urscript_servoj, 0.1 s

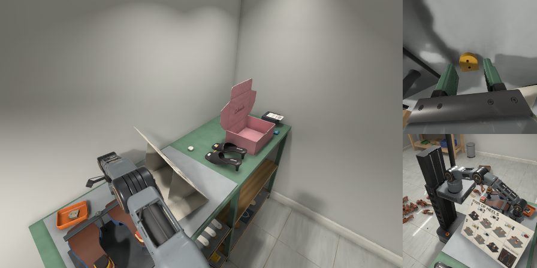R joints 10 66 50 0 64 102, 667 -109 46, -1 0 -100, 92 -38 -1, 49. Torso joints 551. Base. Camera -3 98 741, 54 -65 -53, -77 -64 0
servoj([0.1775, 1.1541, 0.8712, -0.0003, 1.1251, 1.7858])
rq_move(121)
set_torso([0.551])
set_base([0.000, 0.000, 0.0000])

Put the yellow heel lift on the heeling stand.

servoj([0.1753, 1.1739, 0.8799, 0.0003, 1.0967, 1.7878])
set_base([0.000, 0.000, -0.0003])
